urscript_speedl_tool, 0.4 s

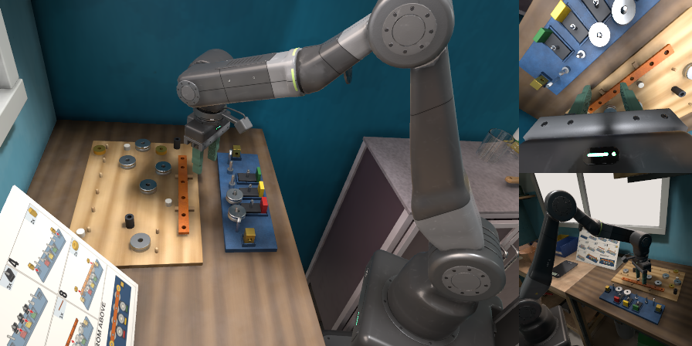R -34 557 674, 0 100 0, -46 0 -89, 51. Base. Camera 1509, 11 64 76, 99 -17 0

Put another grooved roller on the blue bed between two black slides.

speedl(in_tool([-0.217, 0.006, 0.040, 0.02, -0.01, -0.19]), a=5)
rq_move(137)
set_base([0.000, 0.000, 0.000])
